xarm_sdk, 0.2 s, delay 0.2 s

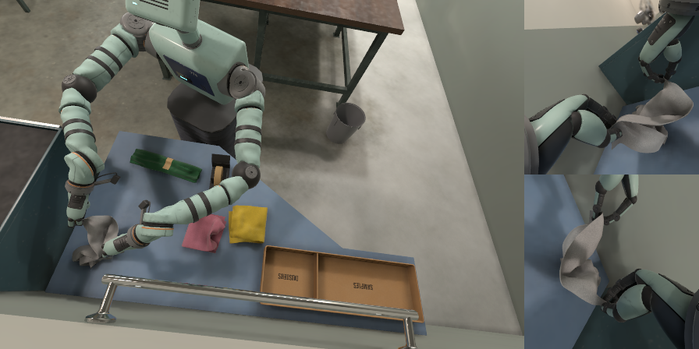R 740 16 97, 27 -28 -92, 88 46 12, 0, tips 13 36 103, 18 48 105, 3 47 105. L 754 172 108, 20 -32 -92, -86 40 -32, 0, tips 13 -35 103, 17 -45 105, 4 -44 105. Base. Camera 674 526 875, -43 -13 -90, -49 86 11
right.set_servo_cartesian([739.9, 16.0, 97.1, 172.6, 21.5, 114.8])
right.set_gripper_position(0)
right.move_thumb(13.3, 35.8, 103.1)
right.move_index(17.8, 48.2, 104.6)
right.move_middle(3.4, 47.2, 104.7)
left.set_servo_cartesian([753.7, 172.4, 108.2, -160.7, -11.4, -119.2])
left.set_gripper_position(0)
left.move_thumb(12.8, -35.4, 103.2)
left.move_index(17.5, -45.3, 104.8)
left.move_middle(3.8, -43.5, 104.5)
base.move(0.0, 0.0, 0.0)

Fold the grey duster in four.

right.set_servo_cartesian([715.6, 16.8, 123.3, 171.8, 17.8, 110.3])
right.move_thumb(13.3, 37.8, 102.3)
right.move_index(17.9, 46.2, 104.5)
right.move_middle(3.4, 47.4, 104.4)
left.set_servo_cartesian([725.6, 183.0, 132.9, -162.8, -11.7, -114.4])
left.set_gripper_position(1)
left.move_thumb(13.8, -44.8, 99.6)
left.move_index(16.9, -37.5, 101.6)
left.move_middle(4.0, -40.8, 102.6)
base.move(0.0, -0.1, 0.0)
